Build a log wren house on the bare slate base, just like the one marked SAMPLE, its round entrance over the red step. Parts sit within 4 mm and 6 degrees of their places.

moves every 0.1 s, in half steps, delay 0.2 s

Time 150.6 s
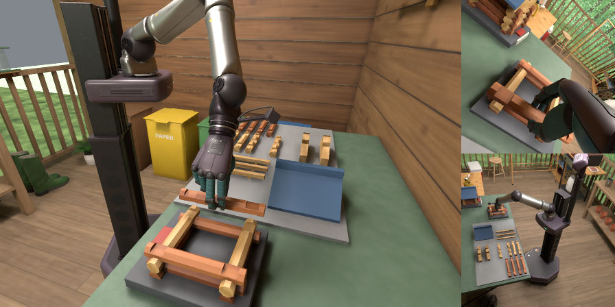C526 R496581353500600501469501405021t516528624i524564626m506564625r490543556l478542551e491474449

R499498501499500499500t502521493
hold
hold
R496504502
R496512502500500497500
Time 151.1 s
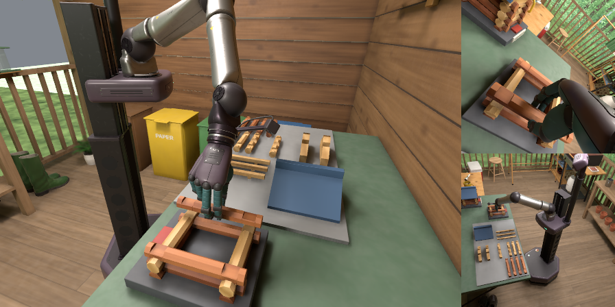C526 R496582353500600500468500405021t515528624i524564626m506564625r490543556l478542551e491475449

R496520502
R499522501
R497522503
R496520502
R496512502
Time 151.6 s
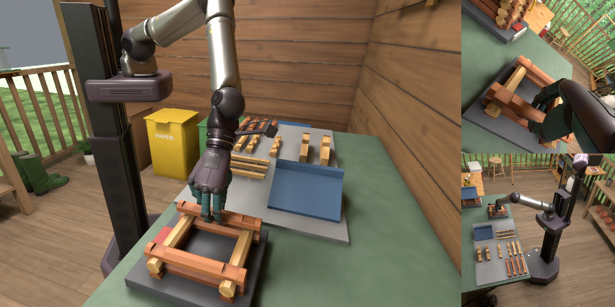C526 R496586353501600500468500405021t515528624i524564626m506564625r490543556l478542551e492478448

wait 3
Rt501511497i499494498m500495498
Rt499500500i500499500m500499500
Rt500498500i500502500m500502500
Rt500496500i500504500m500504500
Ri500504500m500504500
Rm500503500
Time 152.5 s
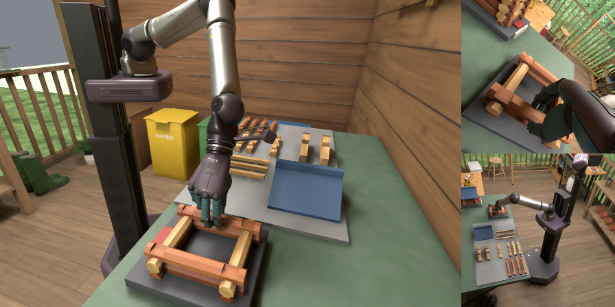C526 R495588353501600500468500405025t515526624i524565626m506565625r490543556l478542551e492479447

Ri500503500m500502500r500500503l500499501
Rr500500504l501498505
R499486501r501496505l500498504
R499466501r500498505l501498506
R502440510t500501500r500500503
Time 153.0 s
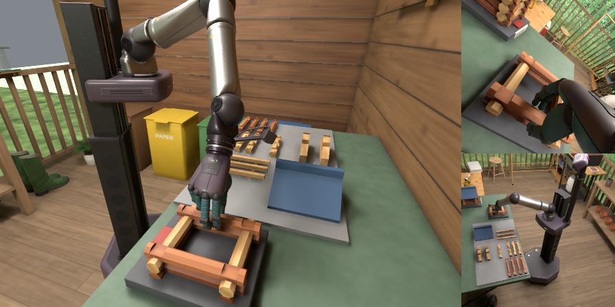C526 R495588353501600500468500405032t515523624i524570626m506569625r490542560l478540554e492479447

R511418523500498500500r500501503l501500504
R524420551500494500500r500500502
R545442582500490500500r500499503
R553472609500486500500r500499501
R557492623500480500500r500500501
